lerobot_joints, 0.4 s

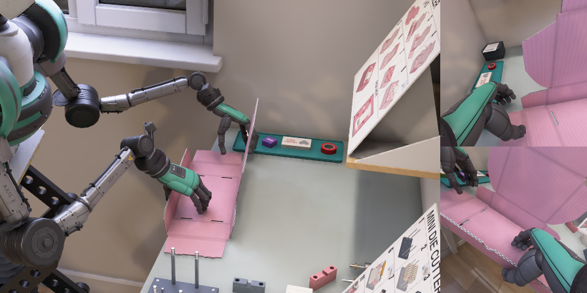R joints 24 14 -55 108 -2 -78 63, 421 60 819, 0 22 -98, 100 0 0, 55, tips 17 15 124, 21 84 126, 4 87 124, -10 87 121, -28 87 110. L joints 17 21 7 92 41 -68 7, 552 292 843, 4 -41 -91, -100 -10 0, 60, tips 15 -10 125, 21 -84 125, 4 -84 125, -13 -85 122, -26 -83 111. Torso joints 287. Base. Camera 504 -1256 1704, 0 88 -48, 100 1 2
{"right_j1.pos": 23.5, "right_j2.pos": 14.1, "right_j3.pos": -54.7, "right_j4.pos": 108.0, "right_j5.pos": -1.8, "right_j6.pos": -77.6, "right_j7.pos": 62.9, "right_grip.pos": 58, "right_thumb_x.pos": 17.1, "right_thumb_y.pos": 14.8, "right_thumb_z.pos": 124.4, "right_index_x.pos": 21.0, "right_index_y.pos": 83.9, "right_index_z.pos": 125.7, "right_middle_x.pos": 4.4, "right_middle_y.pos": 86.5, "right_middle_z.pos": 123.9, "right_ring_x.pos": -10.4, "right_ring_y.pos": 86.7, "right_ring_z.pos": 121.1, "right_little_x.pos": -27.9, "right_little_y.pos": 86.5, "right_little_z.pos": 109.6, "left_j1.pos": 16.9, "left_j2.pos": 21.5, "left_j3.pos": 6.7, "left_j4.pos": 91.6, "left_j5.pos": 41.0, "left_j6.pos": -68.2, "left_j7.pos": 6.8, "left_grip.pos": 62, "left_thumb_x.pos": 14.9, "left_thumb_y.pos": -9.6, "left_thumb_z.pos": 124.7, "left_index_x.pos": 21.1, "left_index_y.pos": -84.4, "left_index_z.pos": 125.1, "left_middle_x.pos": 4.0, "left_middle_y.pos": -84.4, "left_middle_z.pos": 125.3, "left_ring_x.pos": -12.5, "left_ring_y.pos": -85.1, "left_ring_z.pos": 121.6, "left_little_x.pos": -26.3, "left_little_y.pos": -83.0, "left_little_z.pos": 110.8, "t1.pos": 287.0, "forward.pos": 0.0, "left.pos": 0.0, "turn_left.pos": 0.0}

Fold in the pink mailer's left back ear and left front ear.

{"right_j1.pos": 23.3, "right_j2.pos": 14.1, "right_j3.pos": -54.6, "right_j4.pos": 107.3, "right_j5.pos": -1.0, "right_j6.pos": -77.1, "right_j7.pos": 62.8, "right_grip.pos": 55, "right_thumb_x.pos": 16.9, "right_thumb_y.pos": 15.4, "right_thumb_z.pos": 124.4, "right_index_x.pos": 21.0, "right_index_y.pos": 83.8, "right_index_z.pos": 125.7, "right_middle_x.pos": 3.3, "right_middle_y.pos": 82.5, "right_middle_z.pos": 126.2, "right_ring_x.pos": -10.8, "right_ring_y.pos": 86.5, "right_ring_z.pos": 121.8, "right_little_x.pos": -27.9, "right_little_y.pos": 86.4, "right_little_z.pos": 109.6, "left_j1.pos": 11.9, "left_j2.pos": 18.5, "left_j3.pos": 5.6, "left_j4.pos": 97.8, "left_j5.pos": 37.2, "left_j6.pos": -67.0, "left_j7.pos": 9.7, "left_grip.pos": 62, "left_thumb_x.pos": 15.4, "left_thumb_y.pos": -9.4, "left_thumb_z.pos": 124.6, "left_index_x.pos": 21.1, "left_index_y.pos": -84.5, "left_index_z.pos": 125.1, "left_middle_x.pos": 4.0, "left_middle_y.pos": -84.5, "left_middle_z.pos": 125.3, "left_ring_x.pos": -12.6, "left_ring_y.pos": -85.4, "left_ring_z.pos": 121.7, "left_little_x.pos": -27.3, "left_little_y.pos": -87.1, "left_little_z.pos": 108.7, "t1.pos": 286.9, "forward.pos": 0.0, "left.pos": 0.0, "turn_left.pos": 0.0}
